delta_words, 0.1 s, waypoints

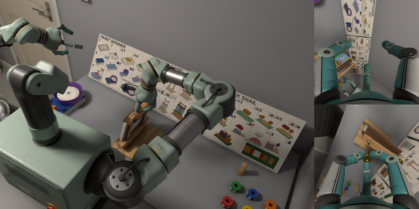R -17 795 783, -17 98 11, 51 -1 86, 17, tips 0 -15 146, 15 9 147, -15 9 146. L -335 627 1000, 50 58 65, -19 -66 73, 82, tips 0 49 147, 42 -24 147, -42 -24 147. Camera 1129, 5 70 71, 100 -7 0

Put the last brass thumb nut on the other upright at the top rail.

R left 32 down 14 away 8 tipaway 2 ccw 5 close 15t500512493i483491491m518492491 L right 0 tipaway 0t500501500i499500500m500500500
